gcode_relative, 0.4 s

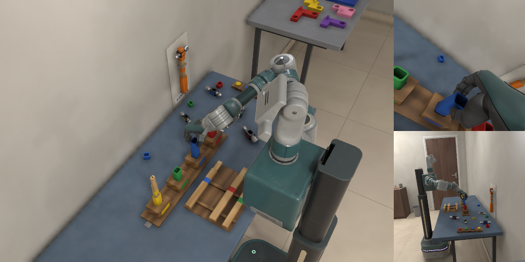R 458 -139 142, 3 0 -100, 100 1 3, 23, tips 16 28 124, 24 66 125, 7 66 125, -10 43 56, -22 42 51. Base. Camera -130 646 1304, 39 -54 -74, -83 -55 -4

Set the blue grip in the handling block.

G91 G1 X0.1 Y-0.5 Z-5.1 A0.0 B0.0 C0.0 S8.2
